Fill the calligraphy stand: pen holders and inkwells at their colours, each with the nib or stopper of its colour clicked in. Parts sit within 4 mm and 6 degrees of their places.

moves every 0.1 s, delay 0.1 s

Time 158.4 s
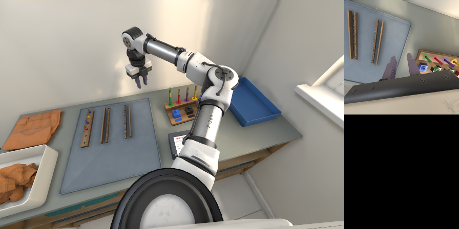C551 R458613388495600504569500572028e535565332

R433515495502477503500e456510515
R433516495502477503500e454512513
R433517494502477503500e451512511
R433518494502478503500e449511508
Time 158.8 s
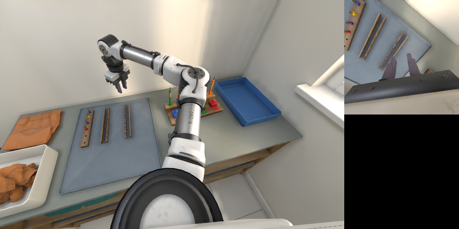C551 R427620385490599504539500592028e512570340

R434519495502478503500e447512505
R435520495501478504500e446513502
R435521494501478504500
R435522494501478504500
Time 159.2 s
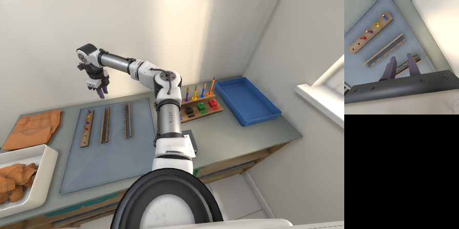C551 R405626383485599502514501599028e496573341

R436523494501478503500
R443526495500481503500
R452528496500484503500e445512482
R469527498500490502500e461509485
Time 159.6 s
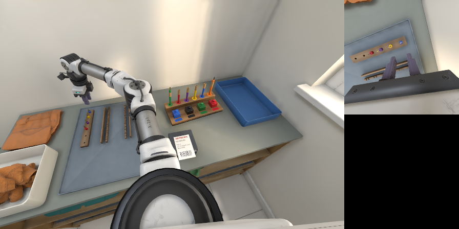C551 R380636381481598496485501599028e471580337

R483522500501494501500
R495515501
R499509501
R500504501
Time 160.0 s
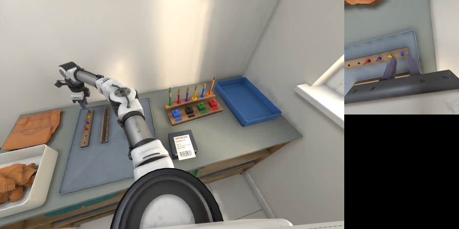C551 R374644380480598495477500597028e460583332

hold
hold
R500500500
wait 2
R500509500
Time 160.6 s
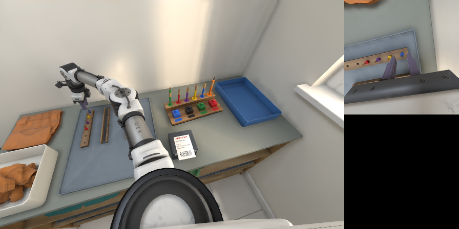C551 R374645380480598495477500597028e460584332

R499518500
R499526499
R499526499
R500520500
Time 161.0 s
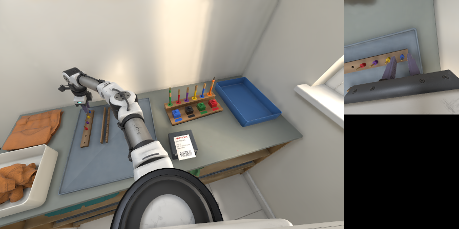C551 R373653380480598495477500597028e458588331

R500513501
hold
R500502500
hold
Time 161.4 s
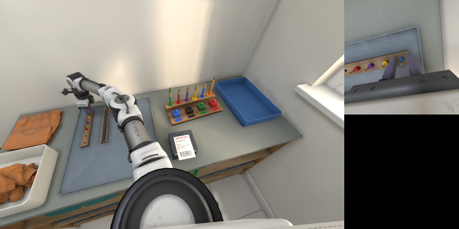C551 R373657380480598495477500597028e458590330

R500500500500500500472
hold
hold
hold
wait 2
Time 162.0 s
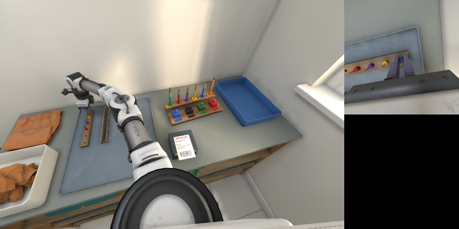C551 R373657380480598495477500597011e458590330

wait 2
R500492500
R501482500
R504467501500501500500
R510458502500503500500e520479510
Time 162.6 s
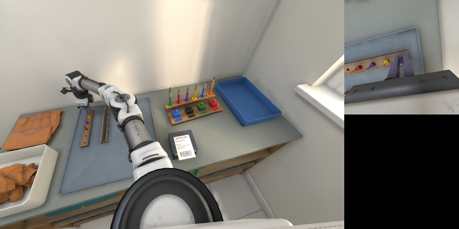C551 R373654380480598495477500597011e458589330

R524453504499506500500e535476516
R540455506499509500500e551479519
R554465509499512500500
R561473511500515500500e566487515
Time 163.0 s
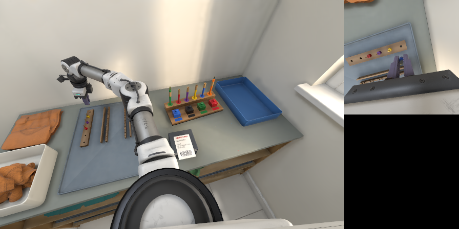C551 R385634382479598498487500599011e478579338

R566484511499516500500e567492510
R567485511499516500500e566491504
R568486511499516500500
R568487511500516499500
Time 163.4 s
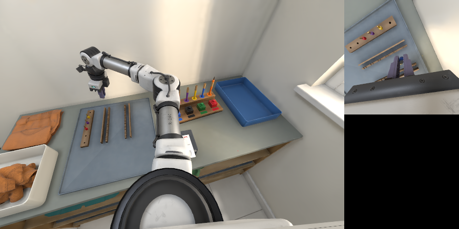C551 R410627387479598502509500600011e504576341

R568488512499516500500e556494492
R567488512499516500500
R568488511499516500500
R567488511500516499500e546495485
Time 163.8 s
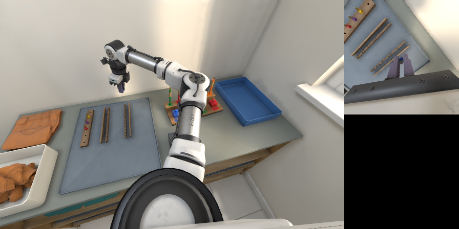C551 R437621391480598506530500595011e526573337

R568490511500516499500e544494483
R568491511500516499500e543493480
R568492511500516500500e540496479
R568492512500516500500e536497479
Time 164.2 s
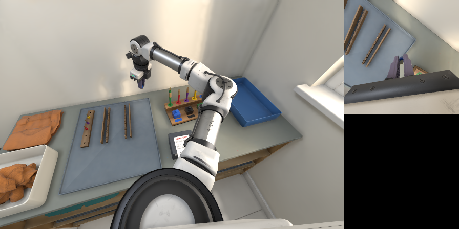C551 R465618396483598511551499586011e544573329

R568492512499516500500e532497479
R568493511499516499500e528496480
R568495511500517499500e527496478
R569495511500517499500e524497480
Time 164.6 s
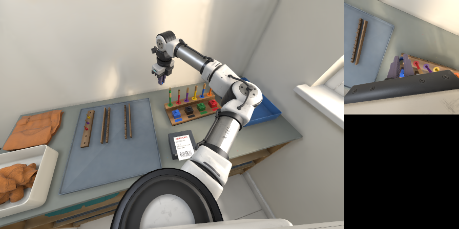C551 R492615400486598513569500573011e556571321

R569497511500516500500e522497480
R569498511500516500500
R569500511500516499500
R568500511500516499500e512499487
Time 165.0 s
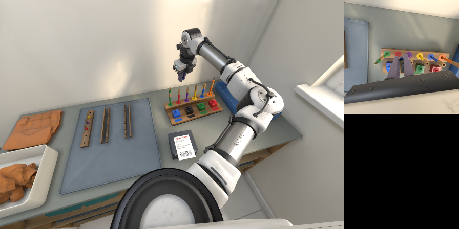C551 R516614404489598516582500558011e562570315

R564503510500515499500e509499490
R557505509500514500500e506499493
R542509506500510500500e504504496
R526511504500506499500
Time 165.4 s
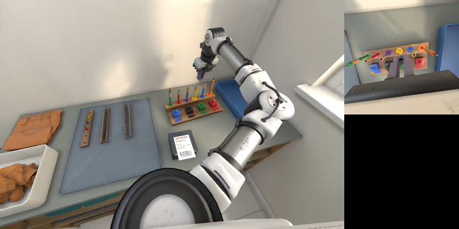C551 R541615408492598518592500539011e566570311

R511510502500503499500
R504507501
R500504500
R500502500
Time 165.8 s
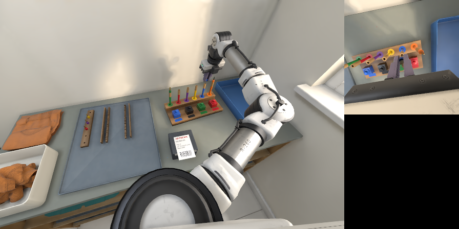C551 R548618410494598518594499533011e566572311

hold
hold
R499502501501500501500
R499504502
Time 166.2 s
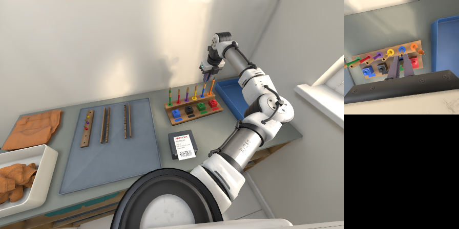C551 R548619410494598518594499533011e566573311

R499506502
R500507501
R500508500
R500508500
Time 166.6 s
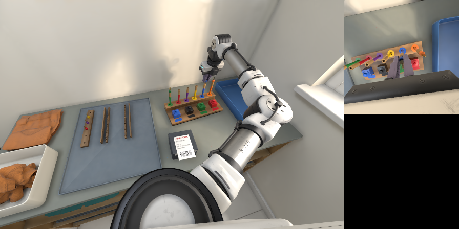C551 R548621410493598519594500533011e567575311

R500508501
R499508501
R499507500
R500506500
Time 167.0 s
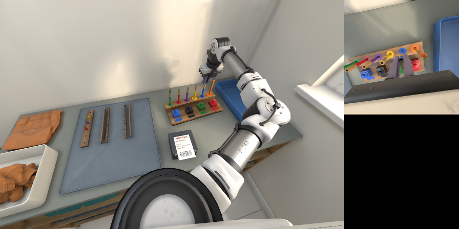C551 R548624410493598519594500533011e566576311

R500503500
R500500500
R500497500500500500500
R500494500
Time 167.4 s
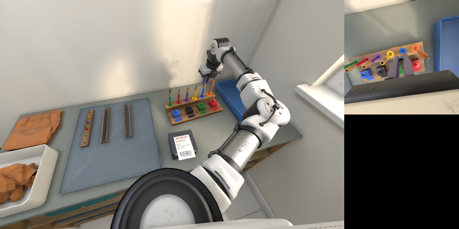C551 R548624410493598519594500533011e567576311

hold
hold
hold
R500502500
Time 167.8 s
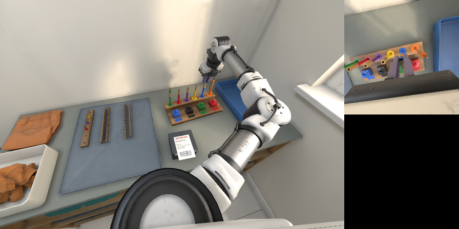C551 R548623410493598519594500533011e567575311

R500504500
R500505500
R501503500500500500517
hold
